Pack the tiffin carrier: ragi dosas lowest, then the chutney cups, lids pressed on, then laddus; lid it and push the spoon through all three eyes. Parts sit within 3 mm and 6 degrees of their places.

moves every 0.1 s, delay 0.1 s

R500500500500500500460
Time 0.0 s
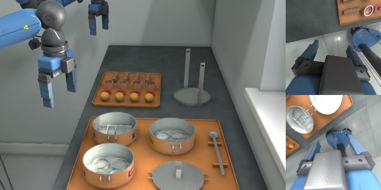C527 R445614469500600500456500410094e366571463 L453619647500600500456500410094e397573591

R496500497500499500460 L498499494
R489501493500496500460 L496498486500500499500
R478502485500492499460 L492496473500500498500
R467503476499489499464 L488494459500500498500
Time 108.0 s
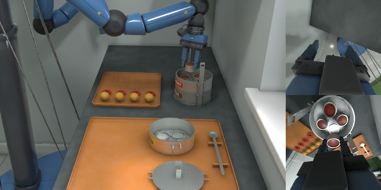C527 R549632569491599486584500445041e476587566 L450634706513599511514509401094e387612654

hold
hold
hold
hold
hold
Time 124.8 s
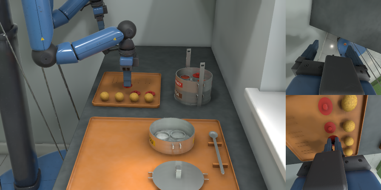C527 R489654579500600501495501400013e412614556 L449634706513598511514509401094e387612653

R543475486500500497500
R543476486500500496500
R543476487500500495500
R543476488500500495500
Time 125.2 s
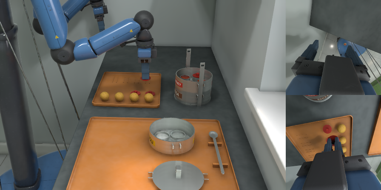C527 R508644573505600501495501400013e429612559 L450634706513599511514509401094e387612653

R545481490
R547487492500500500500
R548493496499500503500
R548498498499500505500
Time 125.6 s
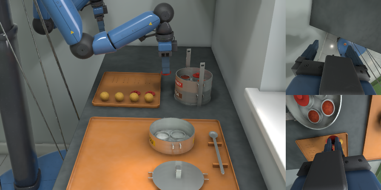C527 R528636569506600501495501400013e447607560 L449634706513598511514509401094e387612653

R545499499499500504500
R540500500500500503500
R526503500
R513506500
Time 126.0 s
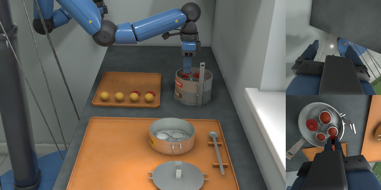C527 R547636568499600500495500400013e468595561 L450635706513599511514509401094e387612653

R504505500
hold
hold
hold
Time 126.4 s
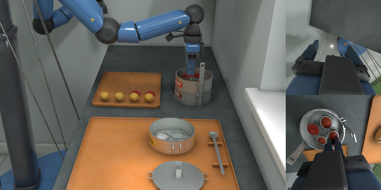C527 R549638568500600500495500400013e470592561 L449634706513598511514509401094e387612653

hold
R500505500
R500511500499501500500
R500514500
R500514500500500500500
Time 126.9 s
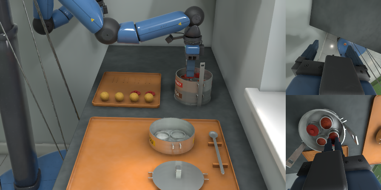C527 R549640568500600500494500400013e470593561 L449635706513599511514509401094e387612653

R499512500
R500508500500500500510
R500504500500500500506
hold
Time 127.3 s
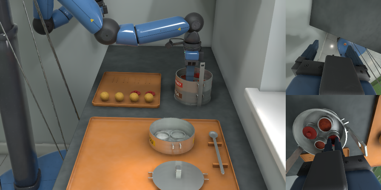C527 R549646568500600500494500400013e470593561 L449634706513599511514509401094e387612653

hold
R500499500
hold
hold
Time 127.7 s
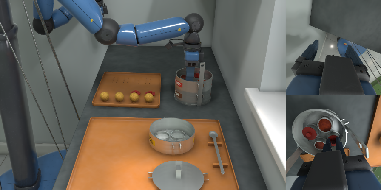C527 R549646568500600500494500400019e470593561 L449635706513599511514509401094e387612653

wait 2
R500504500
R500508500
R499511500
R499514499
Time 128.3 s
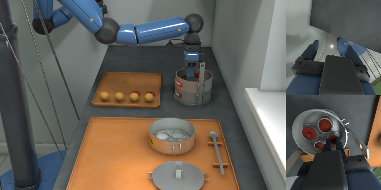C527 R549646568501600500494500400019e470593561 L449634706513598511514509401094e387612653

R499517499
R500518500
R500519500
hold
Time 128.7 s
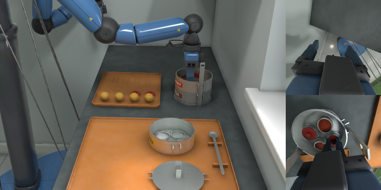C527 R549647568501600500494500400019e470592561 L448634706514598511514509401094e387612653

hold
R499508499
R499498499
R500490500
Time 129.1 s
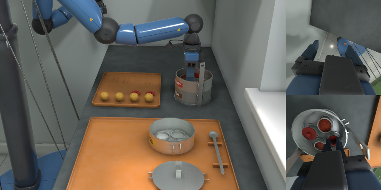C527 R549647568500600500494500400019e470593561 L449635706513598511514509401094e386612653

R499481501500499500500
R493468502500495499500
R487461504500492499509
R473476510500490499500
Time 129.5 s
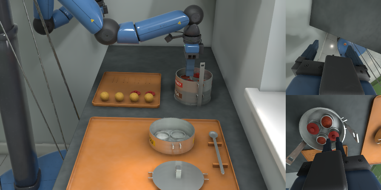C527 R548636568501600500499500400019e470593561 L450634706513599511514509401094e387612654

R459497515500488498500
R452513514500488499500
R452520511500488500500
R452523510500488501500
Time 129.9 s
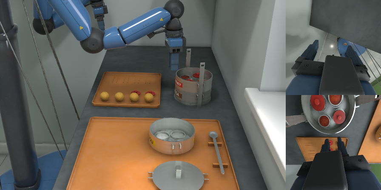C527 R530636574503600500516500401028e456602563 L450635706513599511514509401094e387612653

R452523509500489502500
R453523509500489502500
R454523509500489502500
R457522508499489502500
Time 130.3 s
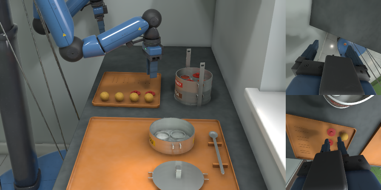C527 R509646579501600500533500406028e437610562 L449634706513599511514509401094e387612653

R462521507499490501500
R476518505500494501500
R489515502501497501500
R497509500
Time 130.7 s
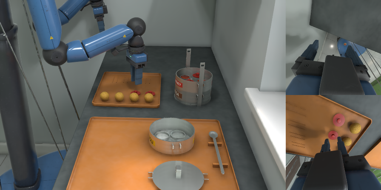C527 R496654581500600500544500410028e422613559 L449634706513598511514509401094e387612653

R500503500500500500500
hold
R500499500
hold
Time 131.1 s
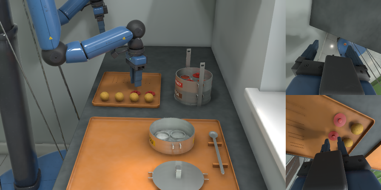C527 R496656581500600500545500411028e421613559 L450634706513599511514509401094e387612653

hold
hold
R500506500
R499512500
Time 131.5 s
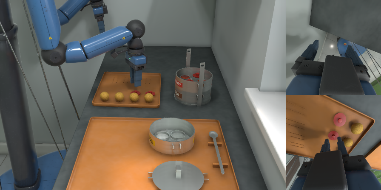C527 R495656581500600500545500411028e421613559 L449634706513599511514509401094e387612653

R499517499
R499519499
R500516500
R500511500
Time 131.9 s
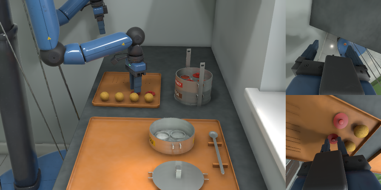C527 R495664581500600500545500411028e419613558 L449634706513599511514509401094e387612653

R500505500
hold
R500500500500500500482
hold
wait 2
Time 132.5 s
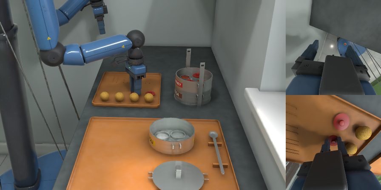C527 R495666581500600500545500411028e419613558 L449634706513599511514509401094e387612653

hold
hold
hold
hold
R501492500500500500496
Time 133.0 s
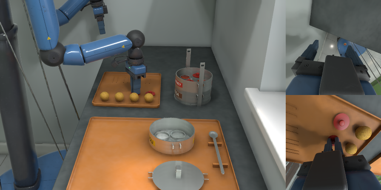C527 R495666581500600500545500411013e419613558 L449634706513599511514509401094e387612653

R504482498500500500504
R514472494
R524466489500500499500
R531465486500500498500
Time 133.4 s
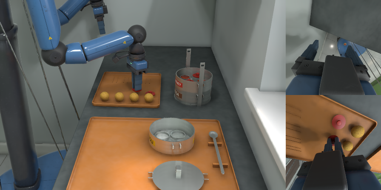C527 R498659580500600500545500411013e422613559 L449634706513598511514509401094e387612653

R535467484500500497500
R537467484501500496500
R538469485501500495500
R541476489
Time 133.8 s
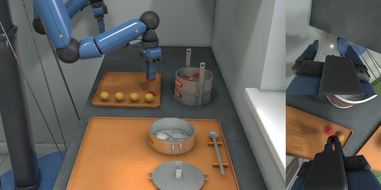C527 R513643573504600501545499411013e436610560 L450635706513599511514509401094e387612653

R545485494499500500500
R549493499499500503500
R550498501499500504500
R550499502499500504500
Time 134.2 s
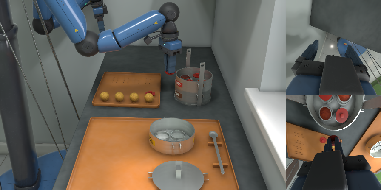C527 R533636570504600501545499411013e455603561 L449634706513598511514509401094e387612653

R549500503
R546500503500500501500
R541500503
R528503502
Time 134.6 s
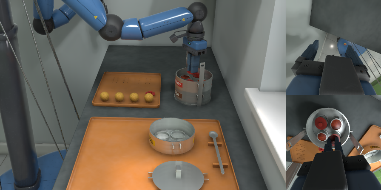C527 R554636570499600500545500411013e476587563 L450635706513598511514509401094e387612653

R514507501
R505506501
hold
hold
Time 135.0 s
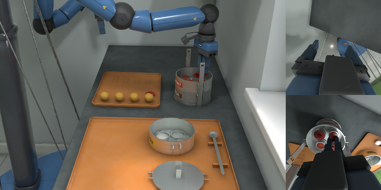C527 R562638571499600500545500411013e483579563 L450635706513599511514509401094e387612653

hold
hold
R500505500
R500510500
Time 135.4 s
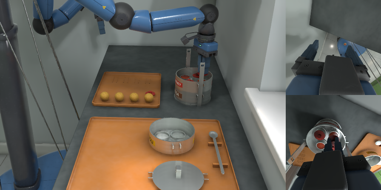C527 R562638571500600500545500411013e483579563 L449634706513599511514509401094e387612653

R500513499
R500514499
R500511500
R500508501500500499510
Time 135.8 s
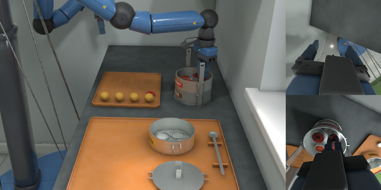C527 R562644571499600500545500411013e483579563 L449634706513599511514509401094e387612653

R500504500500500499506
hold
hold
hold
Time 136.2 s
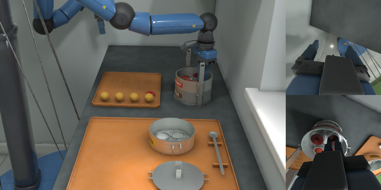C527 R563646571500600500545500411018e483579563 L449635706513599511514509401094e387612653

hold
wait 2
R500504500
R500508500
R499510500
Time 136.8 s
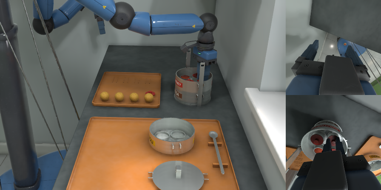C527 R563646571500600500545500411019e483579563 L449634706513598511514509401094e387612653

R499513500
R499516500
R500518500
hold
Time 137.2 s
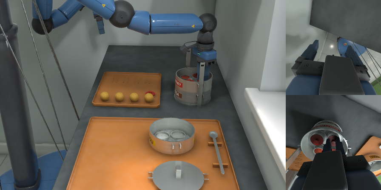C527 R562647571501600500545499411019e484578563 L449634706514598511514509401094e387612653

R499518499
hold
hold
hold
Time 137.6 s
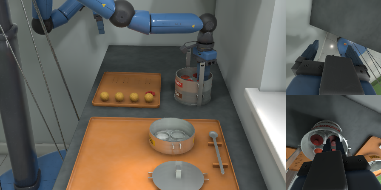C527 R563647571501600500545499411019e484578563 L448634706514598511514509401094e386612653

R499508500
R499497500
R500490500
R499481500
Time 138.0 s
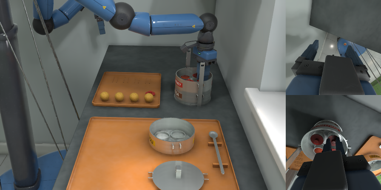C527 R563646571500600500545500411019e483579563 L450635706513599511514509401094e387612653

R493468501
R486461501500500500509
R471474502
R456492503
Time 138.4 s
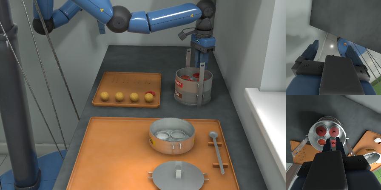C527 R558632571501600500545499411019e481582563 L449634706513598511514509401094e387612654

R449503503500500500500
R448508504
R451516507
R455525510
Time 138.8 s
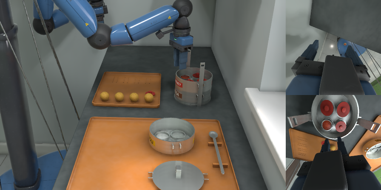C527 R537634573501600500545499411028e463598563 L450634706513599511514509401094e387612653

R457530511
R459532511500500501500
R463531509
R469528508
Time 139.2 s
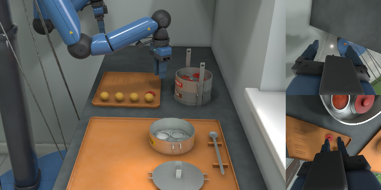C527 R518647578501600500545499411028e444608563 L449634706513599511514509401094e387612653

R480522505
R491516502
R497508501
hold
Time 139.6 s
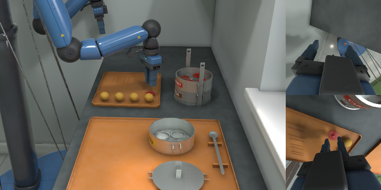C527 R511656580500600500545500411028e434611562 L449634706513598511514509401094e387612653

R501500500
hold
hold
hold
R500505500
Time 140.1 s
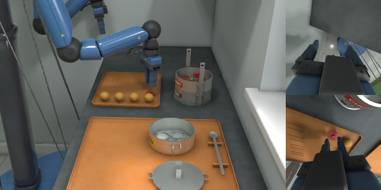C527 R511656580500600500545500411028e434611562 L449634706513599511514509401094e387612653

R499512500
R499517499
R500519499
R500516500
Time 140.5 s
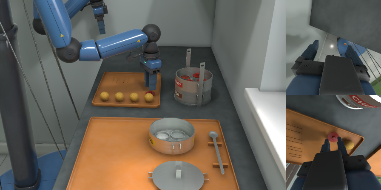C527 R511661580500600500545500411028e433611561 L449634706513599511514509401094e387612653

R500511500
R500505500
hold
hold
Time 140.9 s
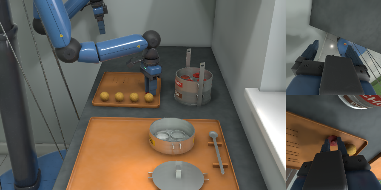C527 R511666580500600500545500411028e433611561 L449634706513599511514509401094e387612653

R500500500500500500482
hold
hold
hold
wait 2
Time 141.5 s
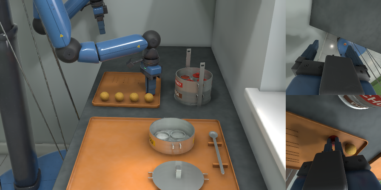C527 R511666580500600500545500411013e433611561 L449634706513599511514509401094e387612653

R500500500500500500496
R500500500500500500496
R500500500500500500504
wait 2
R500492500
R501483501
R506471505
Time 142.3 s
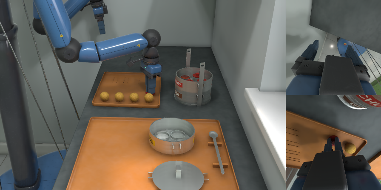C527 R511663580500600500545500411013e433611561 L449635706513599511514509401094e387612653

R511462508
R516458511501500499500
R520458513501500497500
R526462510501500497500
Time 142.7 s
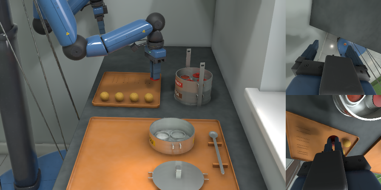C527 R517647584502600501545500411013e439609563 L449634706513598511514509401094e387612653

R533470505
R540483498500500501500
R544494492499500502500
R542499490499500502500
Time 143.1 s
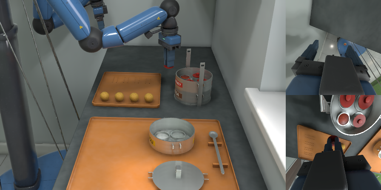C527 R532636585502600501545500411013e454603567 L449634706513598511514509401094e387612653

R537500491499500502500
R524503495
R511506497
R503505499
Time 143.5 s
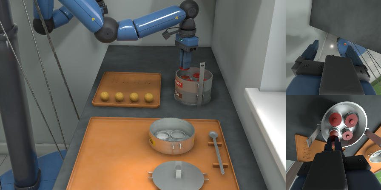C527 R546637582499600500545500411013e469593567 L450635706513599511514509401094e387612653

hold
hold
hold
hold
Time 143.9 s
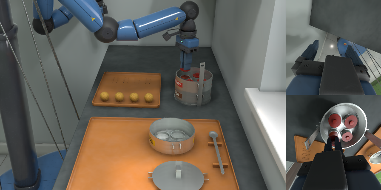C527 R546638581500600500545500411013e469593567 L449634706513598511514509401094e387612653

R501505500
R501510499
R501513499
R500515500
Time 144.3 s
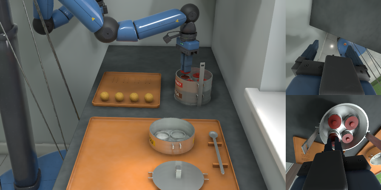C527 R547641581500600500545500411013e469593567 L449635706513599511514509401094e387612653

R500513500
R500508500500500500510
R500504500500500500506
hold
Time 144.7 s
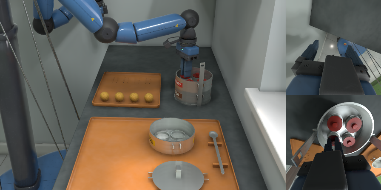C527 R547646581500600500545500411013e468593567 L450634706513599511514509401094e387612653

hold
hold
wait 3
R500503500
R500507500
